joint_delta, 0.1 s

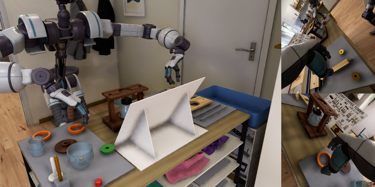R joints 80 69 -69 129 51 -54 35, 596 -211 66, 2 1 -100, 86 51 2, 89, tips 21 3 153, 30 112 154, 6 113 154. L joints 56 82 -36 102 116 -62 -84, 617 476 107, 25 1 -97, -8 100 -1, 43, tips 22 -23 153, 34 -86 155, 9 -86 155. Torso joints 447. Base. Camera 1548 -568 588, -72 58 -38, 64 77 -3

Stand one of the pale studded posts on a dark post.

R500500500500500500500500t500500500i500500500m500500500 L483491494484495504464487t501488498i499507498m500506498 B500500500
